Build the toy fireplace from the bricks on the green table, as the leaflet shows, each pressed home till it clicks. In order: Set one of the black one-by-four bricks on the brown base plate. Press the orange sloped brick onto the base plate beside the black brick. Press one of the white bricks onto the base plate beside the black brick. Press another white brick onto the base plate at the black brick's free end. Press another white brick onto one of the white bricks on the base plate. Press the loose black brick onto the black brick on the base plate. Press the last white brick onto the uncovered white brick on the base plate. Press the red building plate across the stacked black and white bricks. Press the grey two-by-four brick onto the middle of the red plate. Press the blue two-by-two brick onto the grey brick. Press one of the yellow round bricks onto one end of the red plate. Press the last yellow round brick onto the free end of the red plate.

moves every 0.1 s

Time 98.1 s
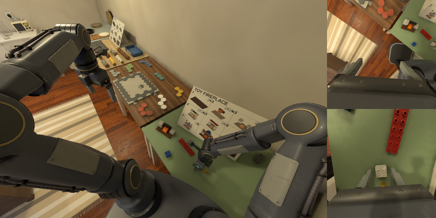C550 R549690304499600500564500576054e582561289 L433595348500600500591500458110e437536269

R500502498500500500460
hold
R501499500500500500460
R500499499500500500464
R500500499
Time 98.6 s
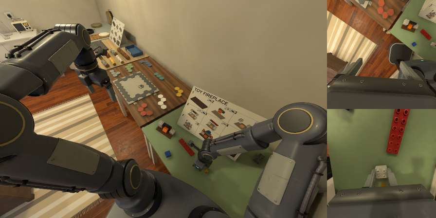C550 R549690304500600500564500576030e582562289 L433595348500600500591500458110e437536269

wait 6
R500500499
hold
hold
R498490501
R495480507
R486478522
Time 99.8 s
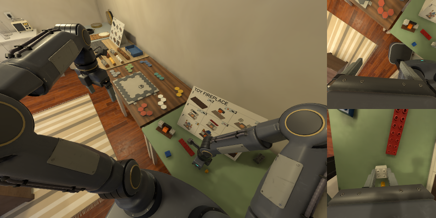C550 R548685306500600500564500576030e583560287 L433595348500600500591500458110e437536269

R476482536500499500500
R470486545500498500500
R469488547501498500500
R468488548501498500500
R468488548501498500500
